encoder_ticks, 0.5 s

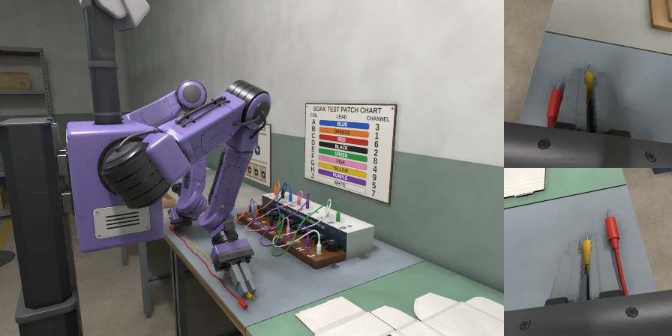R joints 120 -11 33 122 -43 -91 36, 302 -216 19, 3 -82 -58, -100 -3 0, 10. L joints 125 -7 19 133 -56 -76 34, 283 311 19, -2 82 -57, 100 3 0, 10. Torso joints 712. Base. Camera -32 -890 462, 45 87 -20, 89 -46 -1
3414,1924,2420,3438,1562,1016,2460,10,3465,1972,2265,3559,1412,1180,2431,10,712,0,0,2048

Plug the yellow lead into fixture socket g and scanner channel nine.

3453,1941,2441,3457,1581,1011,2454,0,3508,1987,2285,3579,1435,1175,2417,0,712,0,0,2048
